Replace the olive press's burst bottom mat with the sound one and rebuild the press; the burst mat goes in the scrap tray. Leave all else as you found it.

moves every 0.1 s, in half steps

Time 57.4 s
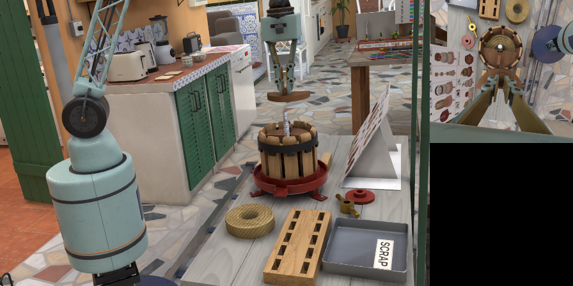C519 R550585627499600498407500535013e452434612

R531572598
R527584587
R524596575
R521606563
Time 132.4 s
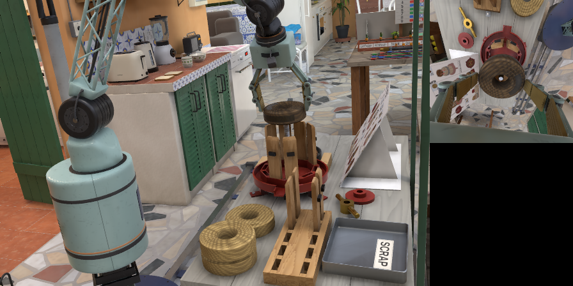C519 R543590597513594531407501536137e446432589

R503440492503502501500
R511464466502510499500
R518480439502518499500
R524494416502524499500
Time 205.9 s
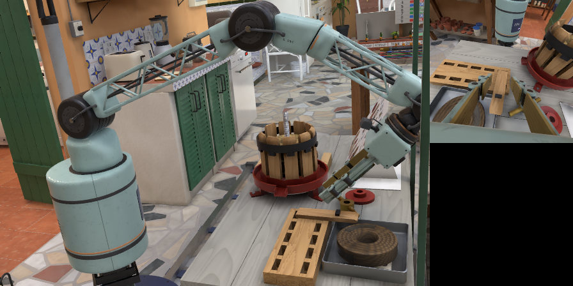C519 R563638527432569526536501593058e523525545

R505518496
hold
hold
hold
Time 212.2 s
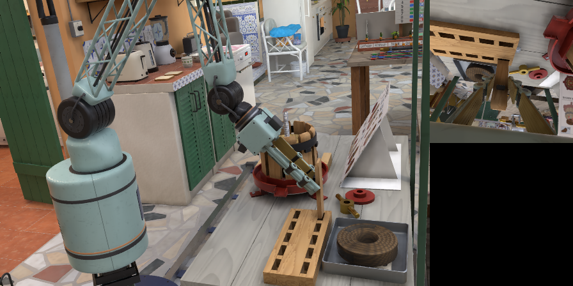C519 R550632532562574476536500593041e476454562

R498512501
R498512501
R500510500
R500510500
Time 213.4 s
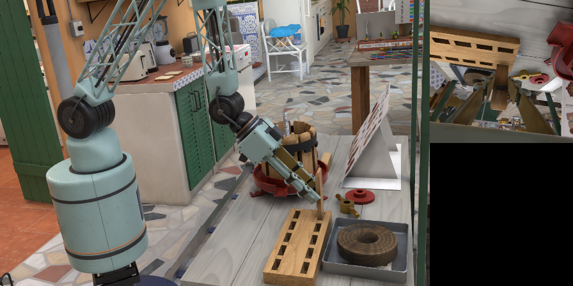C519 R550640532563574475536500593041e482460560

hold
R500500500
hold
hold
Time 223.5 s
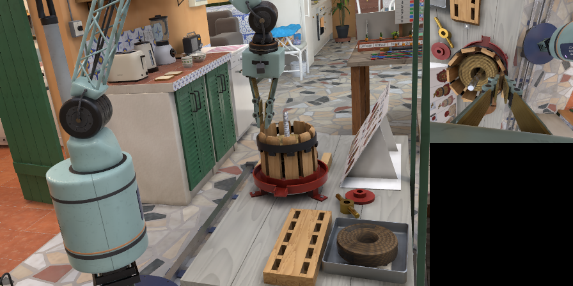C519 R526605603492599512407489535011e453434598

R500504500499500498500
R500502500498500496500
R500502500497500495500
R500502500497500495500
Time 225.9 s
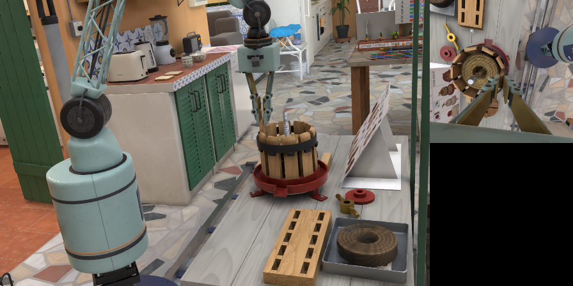C519 R526601605497600503407496536011e447432602

R498438505497500499500
R497428504497500499500
R497422504497500499500
R495418503499500498500
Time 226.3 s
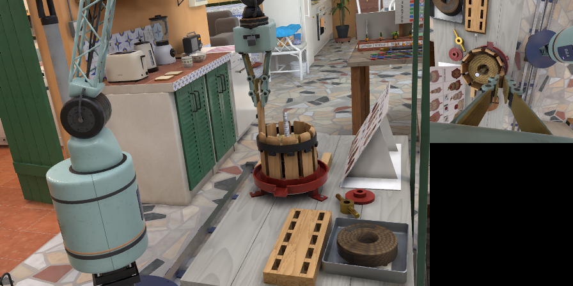C519 R525585606499600501407499536011e436427603

R495416503498500496500
R495422503498500496500
R496440502
R496458502500500500500
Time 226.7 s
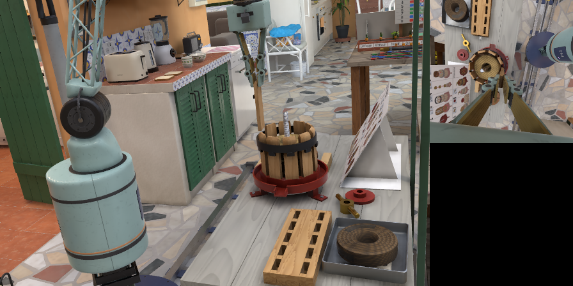C519 R524569606502600500407502536011e423423603

R500480500
R500494500
hold
hold
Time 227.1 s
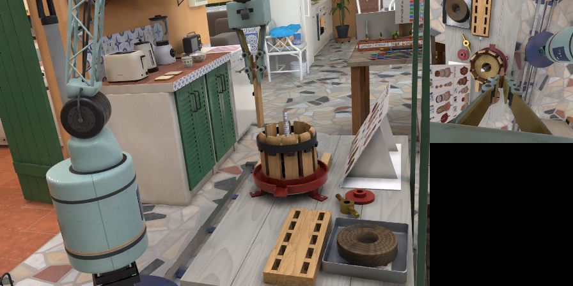C519 R524568606501600500407501536011e421423603

hold
R500522500498500501500
R500546500
R502562499
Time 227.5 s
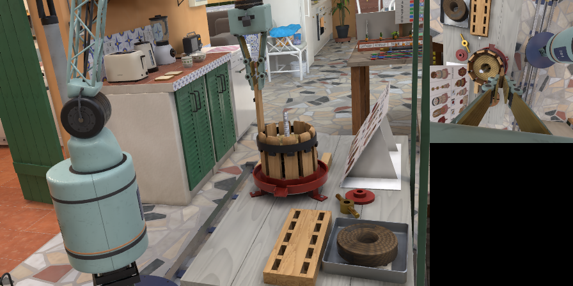C519 R524575606500600499407501536011e424423604

R499566498
R503570496503500501500
R506568493506500504500
R508566489509500505500
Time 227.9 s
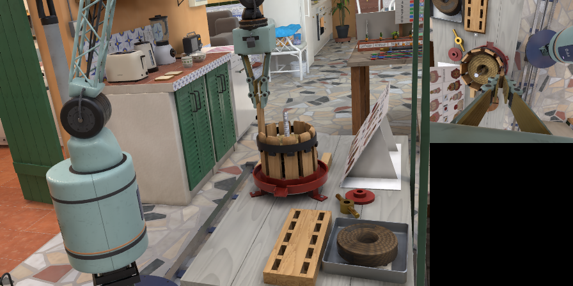C519 R525590605498600502407497536011e436427603

R506564489510500507500
R506556489509500505500
R505546491506500504500
R502536495504500500500
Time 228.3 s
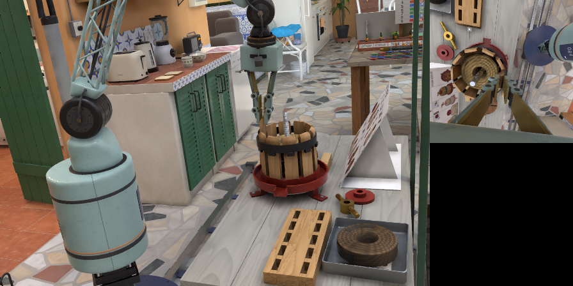C519 R526602603494599508407491536011e449432599

R500528496504500498500
R499518498502500499500
R500508500
R500504500499500498500
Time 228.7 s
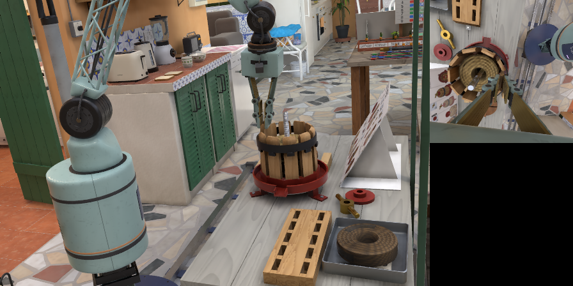C519 R526605603494599510407491536011e452434598

R500504500498500496500
R500502500497500495500
hold
R502502499497500495500
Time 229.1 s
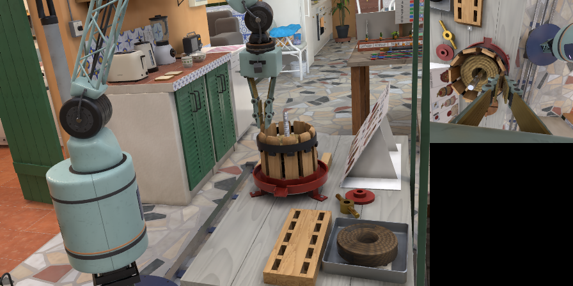C519 R526605602496600509407493536011e451433599

R500502500497500495500
R500502500497500495500
R500502500497500495500
hold
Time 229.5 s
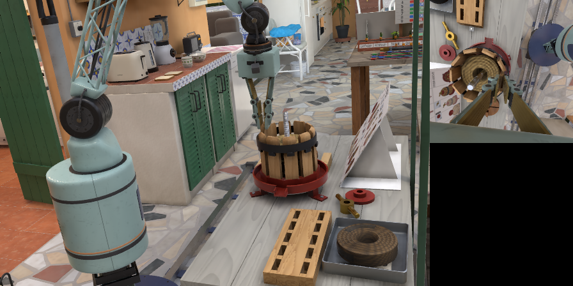C519 R526606602499600507407497536011e449432599

R502500499498500496500
R502500499496500497500
R499500498493500499500
hold
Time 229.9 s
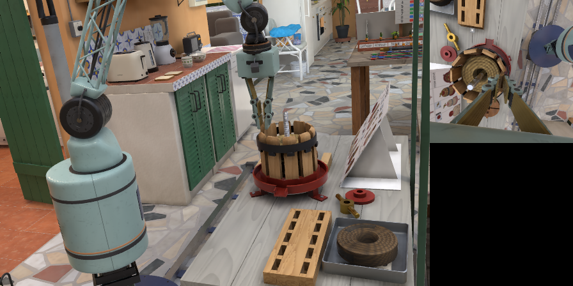C519 R526606602500600505407498536011e449432600

R498500501494500501500
R496502500494500501500
R496504502
R495506504
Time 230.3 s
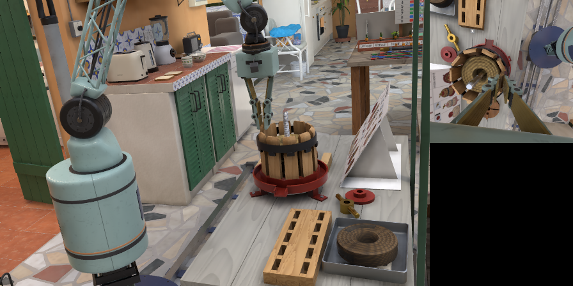C519 R525606603500600503407498536011e448432601

R494508507
R494506505
hold
hold
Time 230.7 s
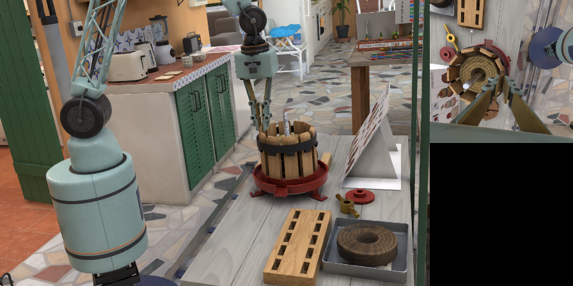C519 R524607604500600502407499536011e449432602

hold
R500506504498500501500
R499514512496500502500
R499520512496500502500
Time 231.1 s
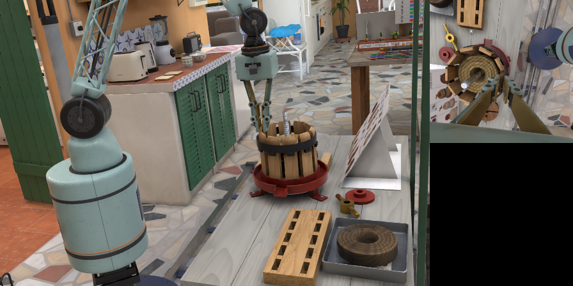C519 R524609605499600500407499536011e450433603

R498520510497500499500
R496518506
R497514504
hold
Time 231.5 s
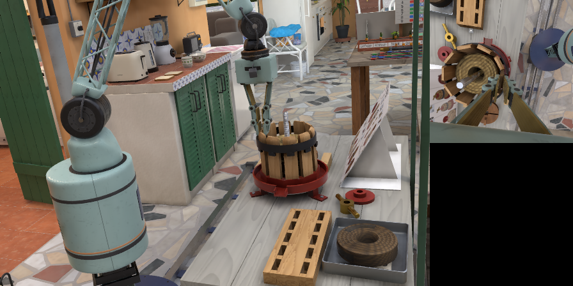C519 R524612606500600498407500536011e453434605

hold
hold
R500500500500500500500
hold
hold
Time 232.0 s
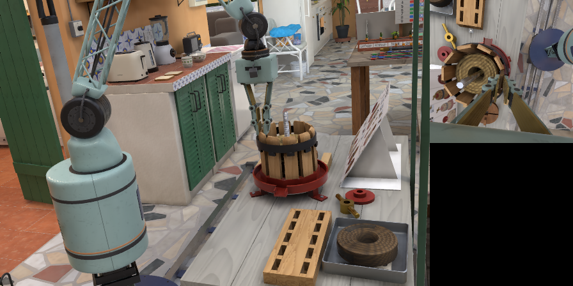C519 R524612606499600498407500536011e453434605

hold
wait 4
R500500500500500500513
R498502501
R496504502502500499500
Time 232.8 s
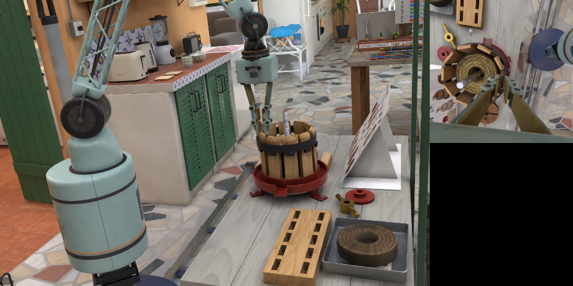C519 R524612606499600498407500536016e453434605

R498504501
hold
hold
R500494500
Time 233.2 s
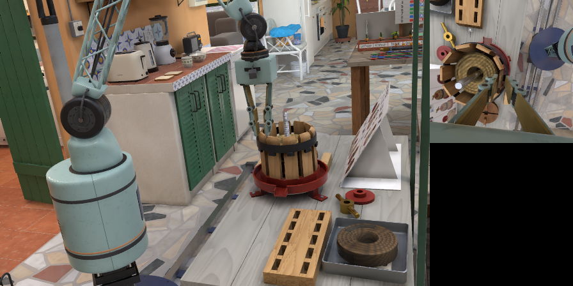C519 R524613606500600499407500536024e453434604

R500478500500502500500
R501464502500506500504
R507468510500518500500
R516482519500532500500
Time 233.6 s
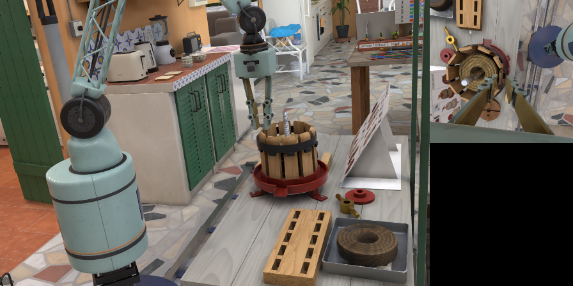C519 R525607607500600499409500542028e448432605

R523494529500544500500
R524496533500552500500
R524498533502554499500
R521502530502550499500
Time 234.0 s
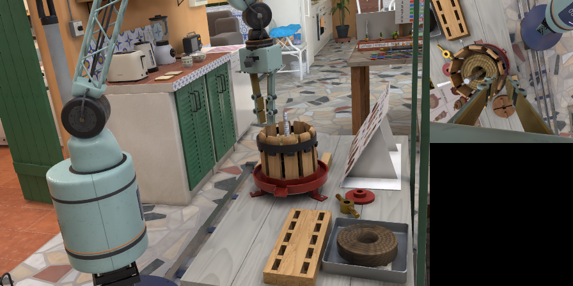C519 R530605614500600499432501573028e451433608

R515512522502534499500
R510524511502518499500
R504530503502508499500
R500528500502502499472
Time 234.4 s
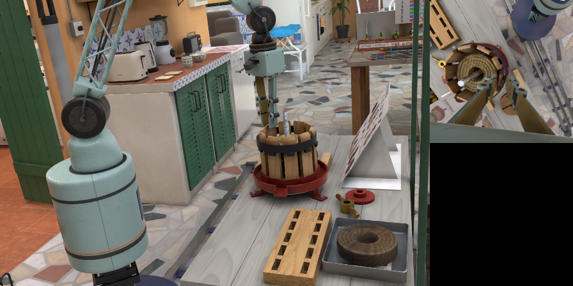C519 R532610617499600499446500584028e456436610

R499516498
R500504500
hold
hold
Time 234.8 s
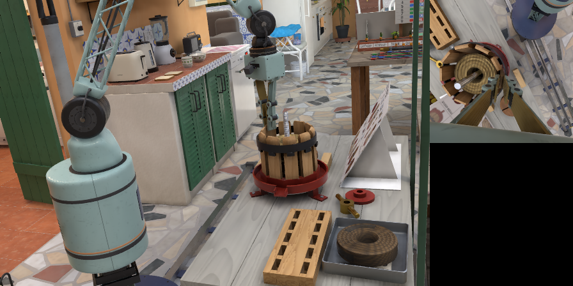C519 R532612617500600500446500584011e457436610

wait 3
R500496500
R500494500
R500492500
R500492500
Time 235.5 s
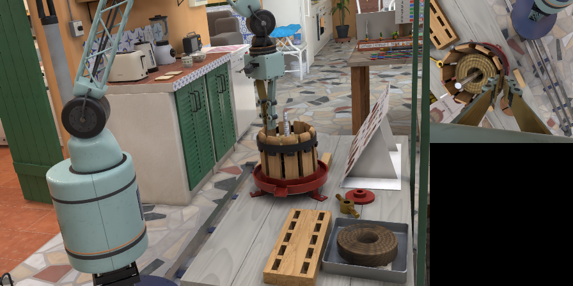C519 R532611617500600499446500584011e456436610

R502494499
R504498500
R506500499
R505502497
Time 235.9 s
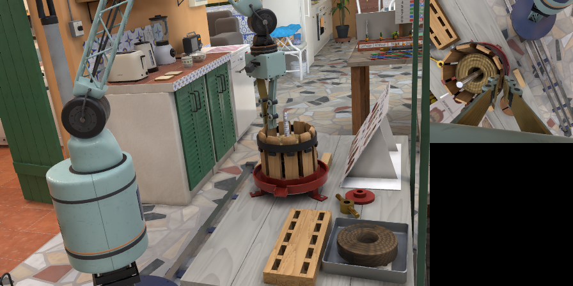C519 R532611617499600499446500584011e457436610

R502506499
R500508500
hold
hold
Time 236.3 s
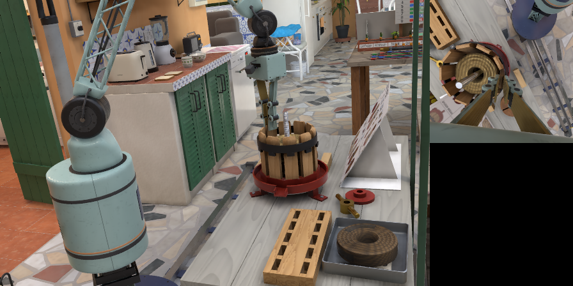C519 R532612616499600499446500584011e458437610

R501502502502500499515
hold
R500500500
R500500500
